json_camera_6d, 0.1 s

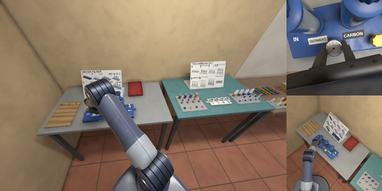R -367 144 895, -8 47 88, 97 -16 17, 38. Base. Camera 790, 0 -74 -67
{"arm": {"position": [-0.367, 0.144, 0.895], "rotation": [-0.223, -0.866, 0.447, 0.972, -0.160, 0.175], "gripper": 0.038}, "base": [0.000, 0.000, 0.000]}

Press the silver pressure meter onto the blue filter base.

{"arm": {"position": [-0.367, 0.146, 0.896], "rotation": [-0.220, -0.865, 0.452, 0.972, -0.157, 0.172], "gripper": 0.028}, "base": [0.000, 0.000, 0.000]}
